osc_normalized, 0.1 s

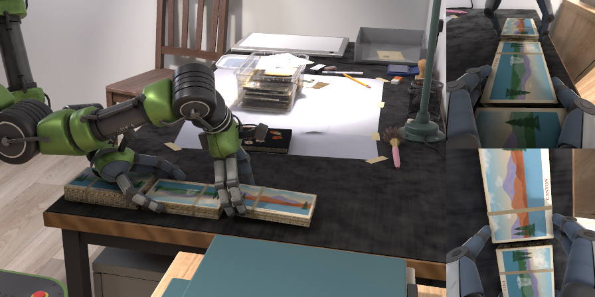R 789 -146 32, 31 0 -95, -2 -100 0, 94, tips 0 -55 146, 12 56 147, -12 56 147. L 639 -148 20, 91 -1 -42, -5 -100 -7, 94, tips 0 56 145, 12 -53 147, -12 -58 146. Camera 1020 -1194 544, -23 90 -37, 97 25 0

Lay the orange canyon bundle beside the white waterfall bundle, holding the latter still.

[-0.006, -0.001, -0.012, 0.000, 0.000, 0.000, -0.26, 0.000, 0.000, 0.000, 0.000, 0.000, 0.000, 0.000, 0.000, 0.000, 0.000, 0.000, 0.000, 0.000, 0.000, 0.000, -0.25, 0.000, -0.010, 0.003, 0.000, 0.000, 0.000, 0.000, 0.006, 0.000]
